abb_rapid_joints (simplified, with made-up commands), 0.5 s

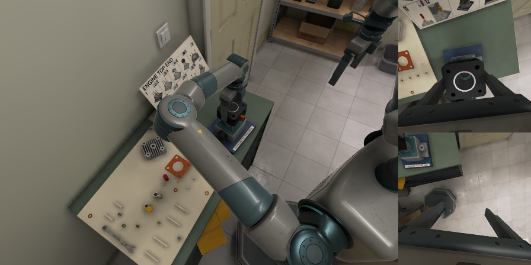R joints 159 -16 130 133 35 51 109, 354 -401 327, 0 0 -100, 0 -100 0, 128. L joints 107 10 -108 93 -74 75 91, 583 -33 175, 0 0 -100, 21 -98 0, 104. Torso joints 742. Base. Camera 168 412 988, 44 -27 -86, -62 -78 -6
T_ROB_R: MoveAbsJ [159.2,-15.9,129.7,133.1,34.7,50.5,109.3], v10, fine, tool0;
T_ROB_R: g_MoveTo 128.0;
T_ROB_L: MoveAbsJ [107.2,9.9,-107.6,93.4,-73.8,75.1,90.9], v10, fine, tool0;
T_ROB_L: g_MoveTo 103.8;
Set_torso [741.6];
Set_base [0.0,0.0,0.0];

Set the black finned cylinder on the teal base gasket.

T_ROB_R: MoveAbsJ [159.3,-15.9,129.7,133.2,34.7,50.4,109.3], v10, fine, tool0;
T_ROB_L: MoveAbsJ [104.2,9.4,-110.2,94.0,-77.0,71.7,92.1], v100, fine, tool0;
T_ROB_L: g_MoveTo 93.5;
Set_base [0.1,0.2,0.0];
